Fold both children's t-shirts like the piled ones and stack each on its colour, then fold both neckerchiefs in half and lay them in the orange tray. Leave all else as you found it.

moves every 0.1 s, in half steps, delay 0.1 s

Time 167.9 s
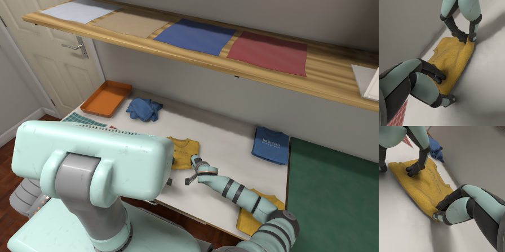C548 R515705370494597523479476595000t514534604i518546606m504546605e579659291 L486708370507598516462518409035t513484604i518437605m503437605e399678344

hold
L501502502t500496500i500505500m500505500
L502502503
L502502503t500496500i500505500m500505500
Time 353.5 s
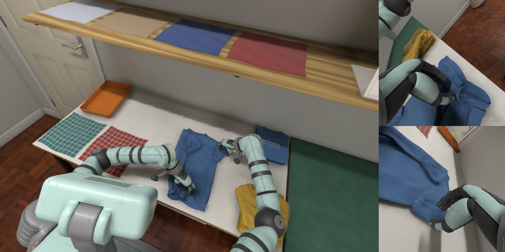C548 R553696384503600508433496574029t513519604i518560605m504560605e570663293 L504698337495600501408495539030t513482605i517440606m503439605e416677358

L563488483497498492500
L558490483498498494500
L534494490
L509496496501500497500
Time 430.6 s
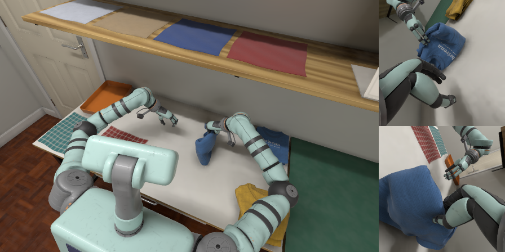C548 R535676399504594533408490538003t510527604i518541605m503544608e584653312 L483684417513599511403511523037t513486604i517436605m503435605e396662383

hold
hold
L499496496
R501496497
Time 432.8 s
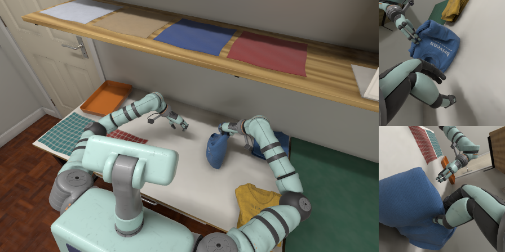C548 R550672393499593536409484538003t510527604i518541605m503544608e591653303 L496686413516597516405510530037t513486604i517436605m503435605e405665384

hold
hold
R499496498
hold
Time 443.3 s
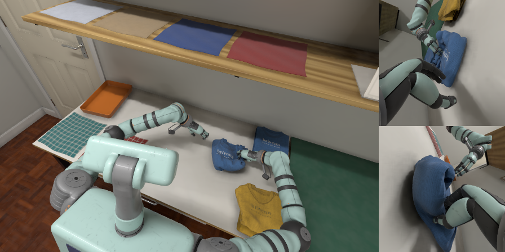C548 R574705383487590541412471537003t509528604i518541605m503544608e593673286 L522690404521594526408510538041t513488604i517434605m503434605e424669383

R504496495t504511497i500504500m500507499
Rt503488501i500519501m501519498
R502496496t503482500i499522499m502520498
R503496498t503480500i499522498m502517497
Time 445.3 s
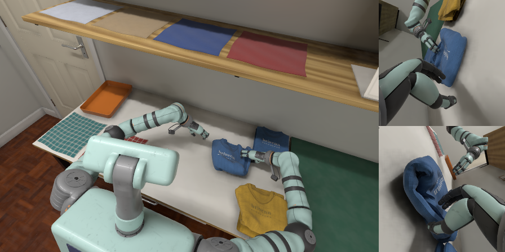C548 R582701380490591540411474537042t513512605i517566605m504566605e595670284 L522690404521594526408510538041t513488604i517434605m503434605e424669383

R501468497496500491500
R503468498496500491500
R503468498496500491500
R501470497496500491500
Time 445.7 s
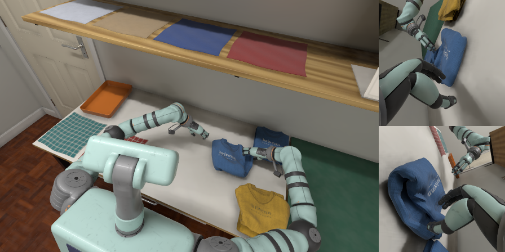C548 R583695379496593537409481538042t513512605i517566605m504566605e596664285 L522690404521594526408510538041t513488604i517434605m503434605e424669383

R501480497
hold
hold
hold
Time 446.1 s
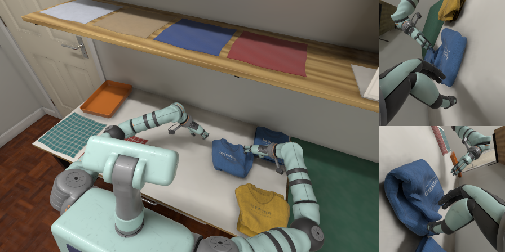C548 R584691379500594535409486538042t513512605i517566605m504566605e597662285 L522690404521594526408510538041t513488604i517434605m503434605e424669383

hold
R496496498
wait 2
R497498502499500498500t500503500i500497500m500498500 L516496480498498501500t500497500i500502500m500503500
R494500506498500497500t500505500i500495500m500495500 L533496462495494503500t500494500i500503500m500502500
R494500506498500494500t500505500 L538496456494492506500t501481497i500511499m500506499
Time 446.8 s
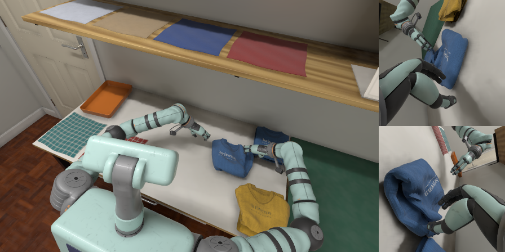C548 R583692380501594535409487538037t513514605i517564605m504564605e596662286 L525690400519595525407510536037t513485604i517436605m503435605e428668383

R494500506t500510498i500494499 L540496455494492506500t500495500i500503500m500502500
R493498507499500496500t500501500i500499500 L539498453496490505500t500504500i500498500
R493498507497500495500t500509498i500494499m500496499 L538496456496490505500i500495501m500499501
R493500507497500495500t500497501i500501501m500500501 L536496457495492503500t500506501m500499500
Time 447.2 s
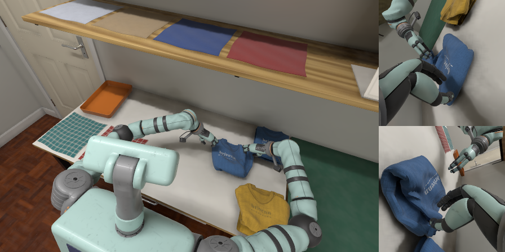C548 R583692381504594534408490538028t513520604i517560605m504561605e596661288 L533690392514596523405506529030t513481604i517438605m503438605e434666382

R495500508499500496500m500501501 L536496457495492503500
R495500508499500496500 L538496456496492505500
R494500506 L536498457496494505500
R494504506499500498500 L527504465497496502500
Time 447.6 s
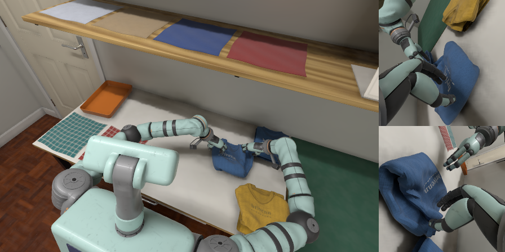C548 R582693383507594532408494538031t513518605i517560606m504561606e595661291 L543690381508598520403503523035t513485605i517436606m503437605e446663379

R492508505 L519510474
R492510505 L515512478
R493510504 L513512480
R493510504 L514514477
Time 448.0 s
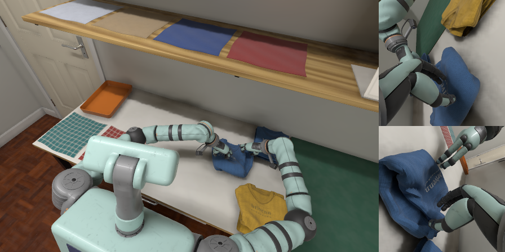C548 R581696385507595532408494538031t513518605i517561606m504561606e594662292 L547693377508598519402503522035t513485605i517436606m503437605e450664377

R493510504 L514514477
R493510504 L513514480
R493510504 L511514481
R495508503 L507512488
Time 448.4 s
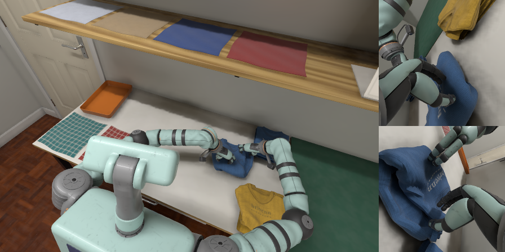C548 R581699386507595532408494538031t513518605i517561606m504561606e593664293 L551697372508598519402503522035t513485605i517436606m503437605e453666375

R497506499 L501512494
R499506498 L496512498
R497506499e496500505 L496512498
R497506499 L497512499
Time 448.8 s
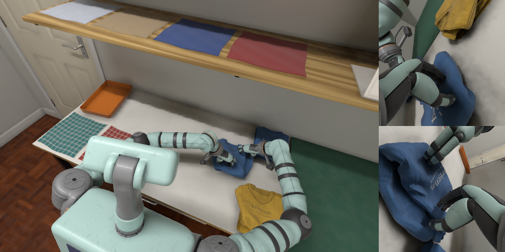C548 R581702386507595532408494538031t513518605i517561606m504561606e593665294 L552701371508598519403503522035t513485605i517436606m503437605e454668374

R497504499 L497512499
R496506498 L497512499
R498506497 L497512499
R499506498 L496512498
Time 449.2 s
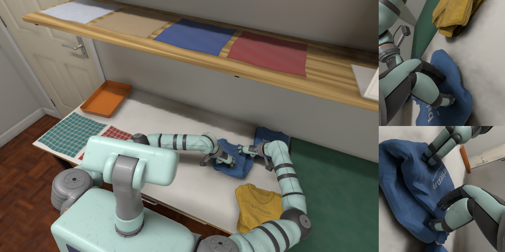C548 R580704386507595532408494538031t513518605i517561606m504561606e593665294 L552704371508598519403503522035t513485605i517436606m503437605e454669373

R497504499 L496512498
R496502498
hold
hold
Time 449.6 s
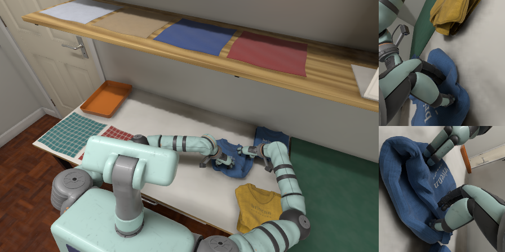C548 R580705386508594532408494538031t513518605i517561606m504561606e593666294 L552706371508598519403503522035t513484605i517437606m503437605e453671373

hold
R497496499t500506500i500494500m500494500
hold
Rt500506500i500493500m500494500 Li501500500
R497496499t500505500i500493500m500494500
Rt500504500i500493500m500494500
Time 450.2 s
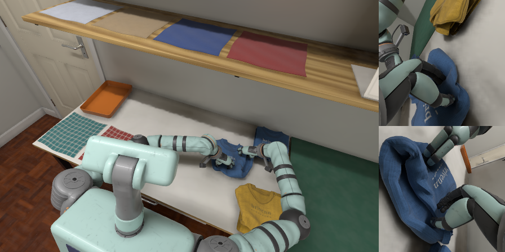C548 R580705386507595532408494538020t513523605i517555606m504556606e593666294 L552706371508598519403503522035t513484605i518437606m503437605e453671373

Rt500505500i500493500m500494500
Rt500505499i500493499m500494499 Lm500499501
Rt500505500i500492499m500494499 Li500500499
Rt500505500i500493499m500494500
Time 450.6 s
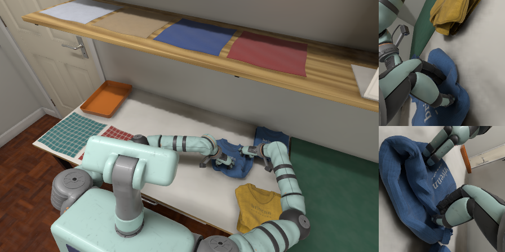C548 R580705387507594532408494538005t513529604i518546606m504547605e592666294 L552706371508598519403503522035t512484605i518437605m503436606e453671373

Rt500505500i500493498m500495500
Rt500507500m500495500
Rt500508499m500494499 Lt501501499i499500500m500500499
Rt502519493i498489495m500494497
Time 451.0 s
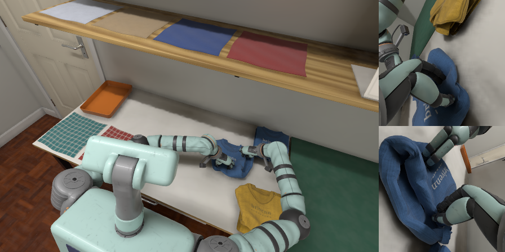C548 R580705387507594532408494538000t513530606i518543606m504542606e592666294 L552706371508598519403503522035t512484605i518437605m503436606e453671373

Rt504534483i497478489m501488493 Li499500501
Rt507543472i496471482m502485490 Lt501501500
Ri497471482 Lt501495500i500502500m500502500
Lt501488499i500507499m500504500
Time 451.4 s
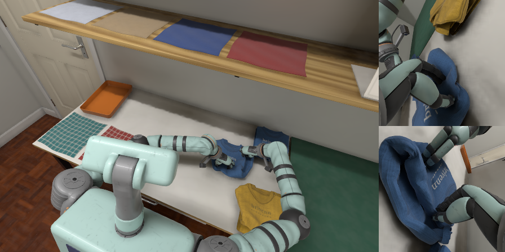C548 R580705387507594532408494538000t512532606i517542605m503541606e592666294 L552706371508598519403503522036t513485604i517437605m503436605e453671373

Lt501483497i500511498m500506499
R494496499 Lt501489498i500507499
Lt500496500m500504500
Lt500501501i501500500
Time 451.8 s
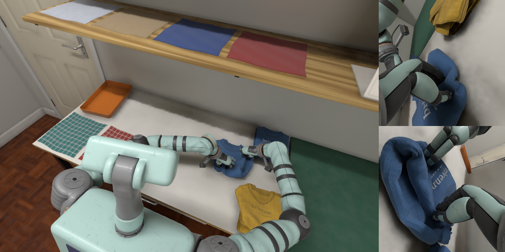C548 R580705387507594532408494538000t512533605i518542605m503541605e592666294 L552706371508598519403503522016t513472602i517445604m503442604e453671373

R497496499 Lt500502501
hold
R496496501 Lt500502501i500500501
Lt500502501
hold
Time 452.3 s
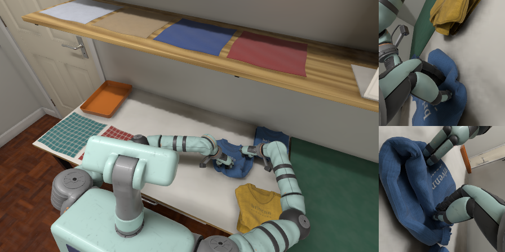C548 R580705387507594532408494538000t512533605i518542605m503541605e592666294 L552706371508598519403503522018t513474603i518444605m503443605e453671373

Lm500501500
hold
R496498498
Lm500501500
R497496499
hold
Lm500501500
Lt500501500
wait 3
R502492496
R508488495502500503500
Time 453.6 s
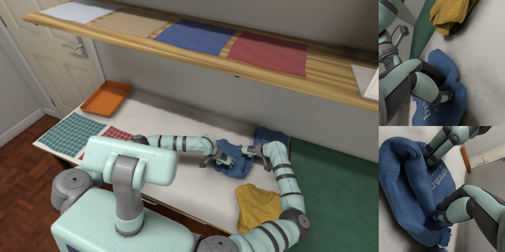C548 R580705387507595532408494538000t512533605i519542606m503541605e592667294 L552706371508598519403503522019t513476604i518444605m503444605e453671373

R510488493
R510488493502500503500
R509486496502500503500
R509488496502500503500
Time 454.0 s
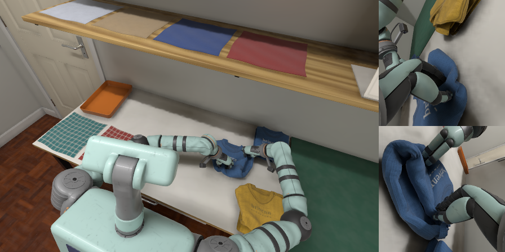C548 R582703386505594533408491538000t512533605i519542606m503541605e593666293 L552706371508598519403503522019t513476604i518444605m503444605e453671373

R510490493502500506500
R512492492503500508500
R514494493505500508500
R516494495505500508500
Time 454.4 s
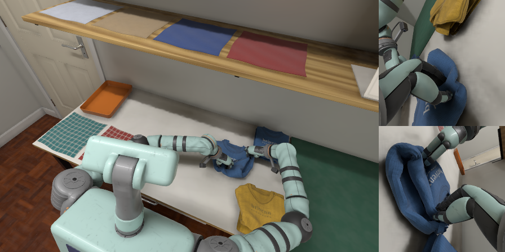C548 R585701385500594535409486538000t512533605i519542606m503541605e593666292 L552706371508598519403503522020t513476604i518444605m503443605e453671373

R516494495503500508500
R513494494502500506500
R507496496502500503500
R501496497501500502500
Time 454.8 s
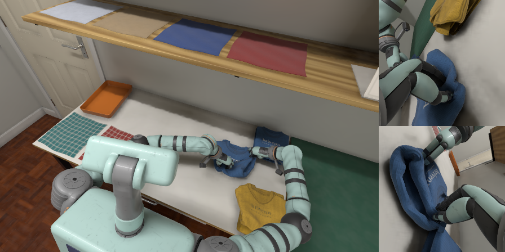C548 R588701384495592538410479538000t512533605i519542606m503541605e593667291 L552706371508598519403503522020t512476604i518444605m503443605e453671373

hold
hold
R499496498
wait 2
R501502497501500502500
R502508496503500505500
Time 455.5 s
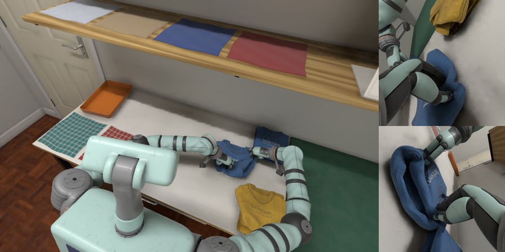C548 R589701384494592538410479538000t512533605i519542606m503541605e593668291 L552706371508598519403503522020t512476604i518444605m503443605e453671373

R502508496502500506500
R501508494502500506500
hold
R499498498
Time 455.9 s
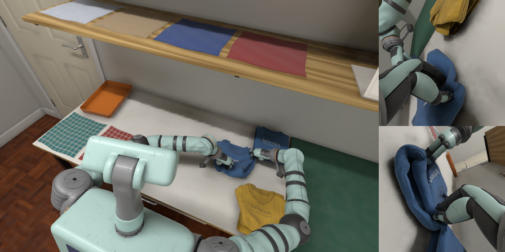C548 R589703383490591539411474537000t512533605i519542606m503541605e593670291 L552706371508598519403503522020t512476604i518444605m503443605e453671373

hold
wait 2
R499496498t506538477i496474485m502488493 Lt500501501i500499500
R501496497t503518491i498491495m501502498 Lt500506501i500495500m500495500
R502496496t501491499i500515501m500518500 Lt500512500i500489500m500489500
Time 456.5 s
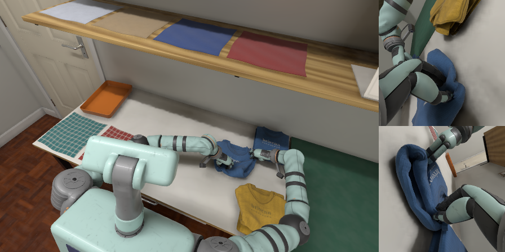C548 R590704383490591540411474537000t512533605i518543606m503541605e593670291 L552706371508598519403503522023t512477605i518442605m503442605e453671373

R502496496t501478500i500524500m500523501 Lt500514500i500489500m500488500
R501494497t501473500i499524498m501520500 Lt501513500i500492500
R501494497t500483500i499515499m501513500 L497496499t501510500
R502496496t500494500i500505500 Lt501508500
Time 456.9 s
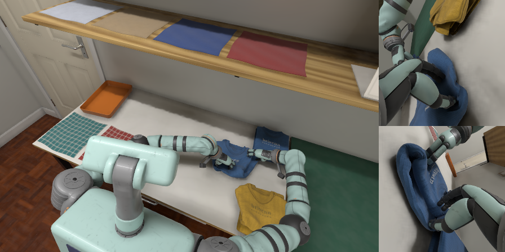C548 R591703383490591540411474537039t513514605i518566605m503564605e593670291 L552706371508598519403503522045t512489605i518431606m503431605e453671373

R502496496m500502500
R501496497i500499500
R501494497 L497496499t501502499
R501494497 Lt500495500i500503500m500502500
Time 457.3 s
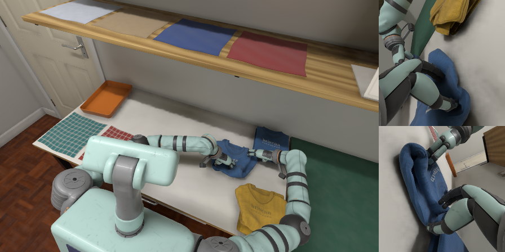C548 R592703382490591539411474537045t513511605i518568606m504568605e593670291 L552706371508598519403503522051t513494605i518431606m503430605e453671373

R501494497 L497494499t501487499i500508499m500505499
R499490496499500498500 L496486501t501480498i499512498m500507498
R500486493498500494500 L496478501t501486499m500506499
R500482493498500494500 L495474503t500494499i500505500m500505500
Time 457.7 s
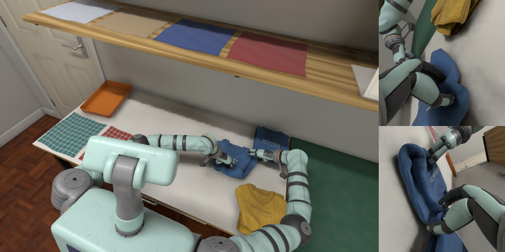C548 R592702382491592539411475537045t513511605i518568605m504568605e593669291 L552705371508598519403503522029t514480603i517440604m503436604e453670373

R500482493498500494500 L495472503m500504501
R498482494498500494500 L495474503t499502501m500503501
R498482494497500495500 L496474505t499508502i500494501m500497501
R498482494497500495500 L496474505t499513501i500488500m500491500
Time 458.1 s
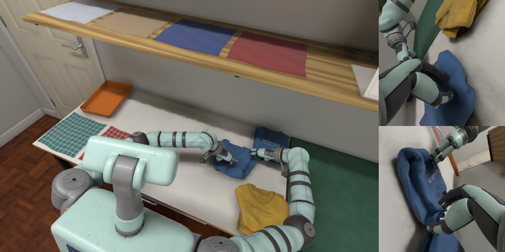C548 R593699381495593537409480538045t513511605i518568605m504568605e594666289 L551699373508598519403503522026t513479604i518442605m503440605e453667374

R498482494 L494474506t500512500i500489500m500490500
R497482492499500496500 L487480516503504498500t500508500i500493500
R496484491499500496500 L480484528507506496500
R495484492498500497500 L476486533507508493500
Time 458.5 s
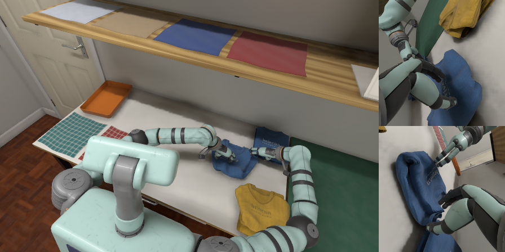C548 R593696379498593536409484538045t513511605i518568605m504568605e595664288 L549695377510597521403504524048t513491604i518431605m503430605e451665376

R495484492498500497500 L476488533506508494500
R496484491498500497500 L476488533506508494500
R496484491498500497500 L478486531507508493500
R495484492 L478486531508508495500
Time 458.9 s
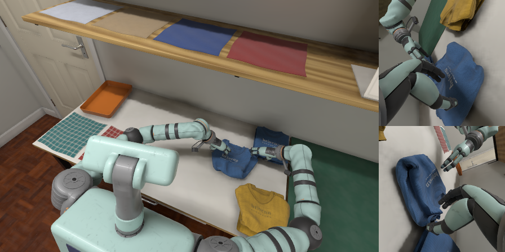C548 R593693378500594535409486538045t513511605i518568605m504568605e596662286 L545693384515596525405508530049t513491604i518430605m503430605e446666378

R493486490499500496500 L476488533507508496500
R495486489 L478488531506508494500
R496486491498500497500 L479486530506508494500
R497488495 L486492519505504497500
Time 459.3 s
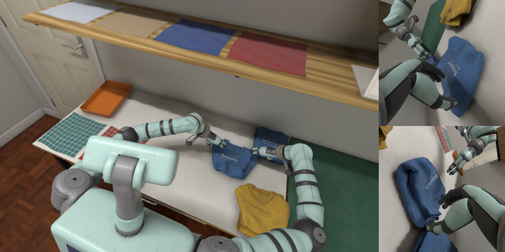C548 R592691376503594534408489538045t513511605i518568605m504568605e597660284 L541690391521594528408510537049t513491604i518430605m503430605e440667380

hold
L497496499500500500500
hold
hold
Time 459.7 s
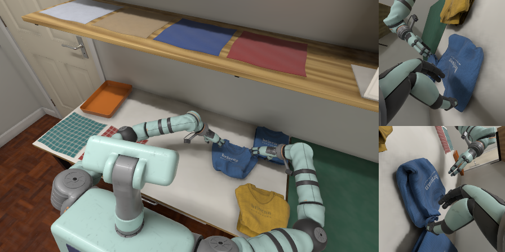C548 R593690376503594534408490538045t513511605i518568605m504568605e597660284 L540690393522593529408510538049t513491604i518430605m503430605e439667381

R496494498t500503500i500497500m500497500 L506496494494488502500t500502500i500497500m500498500
R493492497t500505500i500495500m500495500 L516496492488476503500t500508500i500492500m500492500
R495492496501500497500t500505500i500495500m500495500 L518496491488472503500t500513500i500487500m500487500
R496492498t500501500i500499500m500499500e501492504 L518496491488472503500t500512500i500489500m500488500
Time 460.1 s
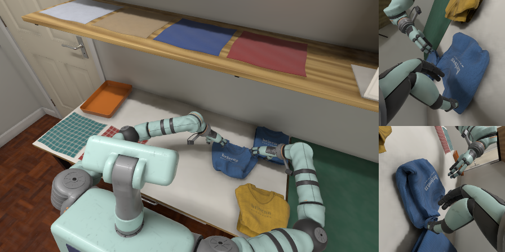C548 R592689375504594534408490538038t513514605i517564605m504564605e597659284 L542690392517595526404510526059t513496605i518425605m503425605e441666380

R494492499499500498500t500511498i500493499m500496499 L518496491486472504500m500493500
R494490499499500498500t499502500i500498500m500499500 L516496492486472504500
R493490497t500509498i500494499m500496499 L516496492488472503500
R493492497499500498500t500497500i500502500m500501500 L519496492488472503500
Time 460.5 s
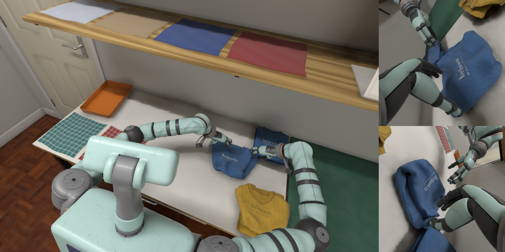C548 R592688375505594533408492538029t513520604i517560605m504561605e598658284 L546690390509598519400509504078t512506605i518416605m503416605e447663379

R496492498m500501500 L519496492488474503500
R496492498501500497500 L516496492487474502500
R495492496 L516496492487472502500
R493490497499500498500 L516496492488472503500
